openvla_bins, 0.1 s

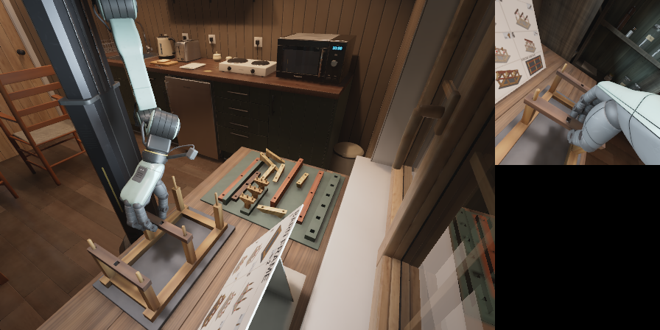R -254 152 645, 6 84 54, -51 49 -71, 22, tips 19 33 148, 31 74 150, 8 74 150, -14 45 71. Base. Camera 594, -2 -82 -57

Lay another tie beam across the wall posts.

128 125 126 128 128 128 84 129 126 128 127 130 128 128 131 128 128 129 130 128 128 128
